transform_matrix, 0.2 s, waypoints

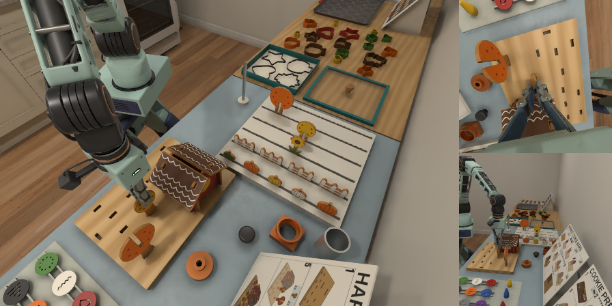R 259 -426 109, 0 0 -100, -93 37 0, 7. Base. Camera 512 -628 609, -12 60 -79, 98 21 0
matrix: -0.374 -0.927 -0.001 0.259 -0.927 0.374 -0.002 -0.426 0.002 0.000 -1.000 0.109; gripper: 0.007
base: 0.000 0.000 0.000

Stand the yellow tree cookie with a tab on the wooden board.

matrix: -0.374 -0.927 0.000 0.259 -0.927 0.374 -0.002 -0.426 0.002 -0.001 -1.000 0.103
